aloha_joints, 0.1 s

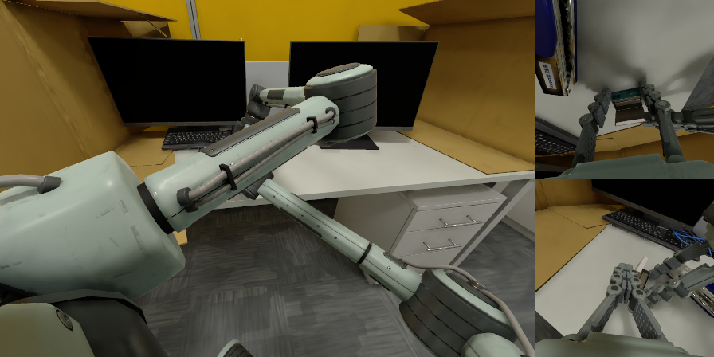R joints 61 -22 -80 69 -152 33 31, 472 489 789, 32 88 -35, 94 -34 0, 0. L joints 100 -16 105 77 55 77 -97, 537 480 762, -28 25 -93, -68 -73 0, 54. Torso joints 229. Camera 139 53 1108, 66 50 -56, 60 -80 0
[1.748, -0.272, 1.835, 1.346, 0.967, 1.338, -1.701, 0.47, 1.059, -0.392, -1.403, 1.198, -2.660, 0.571, 0.543, 0.00, 0.229]

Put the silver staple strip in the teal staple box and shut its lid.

[1.748, -0.272, 1.835, 1.346, 0.967, 1.338, -1.701, 0.41, 1.071, -0.370, -1.400, 1.208, -2.634, 0.562, 0.527, 0.00, 0.229]
